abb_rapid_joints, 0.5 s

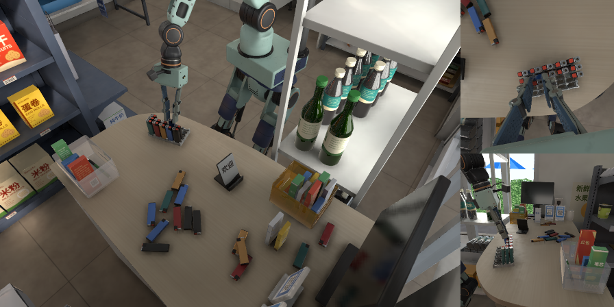R joints 2 20 2 124 24 21 -47, 494 43 108, 28 16 -95, 43 -90 -2, 21. Torso joints 383. Base. Camera 874 769 866, -43 -47 -77, -74 67 0
MoveAbsJ [2.1,19.5,2.2,124.5,24.0,21.4,-46.9], vmax, fine, tool0;
g_MoveTo 20.6;
Set_torso [383.5];
Set_base [0.0,0.0,0.0];

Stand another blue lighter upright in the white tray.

MoveAbsJ [-6.1,23.0,-5.1,118.9,18.9,27.4,-39.9], vmax, fine, tool0;
g_MoveTo 10.8;
Set_base [0.0,0.1,0.0];
